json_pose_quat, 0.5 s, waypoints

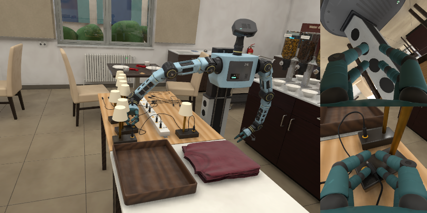R 180 -790 860, 87 -30 -39, -32 -95 0, 6, tips 19 -12 130, 19 11 130, -19 14 130, -19 -14 130. L -27 223 508, -10 -77 -63, 66 -53 53, 17, tips 19 17 131, 19 -17 131, -19 -16 131, -19 17 131. Base. Camera 1447 -1061 1465, -88 32 -36, 31 95 7
{"right": {"position": [0.180, -0.790, 0.860], "rotation": [0.090, 0.824, -0.136, 0.543], "gripper": 0.006, "thumb": [0.019, -0.012, 0.130], "index": [0.019, 0.011, 0.130], "middle": [-0.019, 0.014, 0.130], "ring": [-0.019, -0.014, 0.130]}, "left": {"position": [-0.027, 0.223, 0.508], "rotation": [0.381, 0.852, 0.302, -0.193], "gripper": 0.017, "thumb": [0.019, 0.017, 0.131], "index": [0.019, -0.017, 0.131], "middle": [-0.019, -0.016, 0.131], "ring": [-0.019, 0.017, 0.131]}, "base": [0.000, 0.000, 0.000]}

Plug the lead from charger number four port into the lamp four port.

{"right": {"position": [0.199, -0.791, 0.860], "rotation": [0.130, 0.801, -0.191, 0.553], "gripper": 0.002, "thumb": [0.019, -0.009, 0.129], "index": [0.019, 0.008, 0.129], "middle": [-0.019, 0.008, 0.129], "ring": [-0.019, -0.009, 0.129]}, "left": {"position": [-0.026, 0.223, 0.508], "rotation": [0.381, 0.852, 0.303, -0.194], "gripper": 0.018, "thumb": [0.019, 0.016, 0.131], "middle": [-0.019, -0.017, 0.131]}}
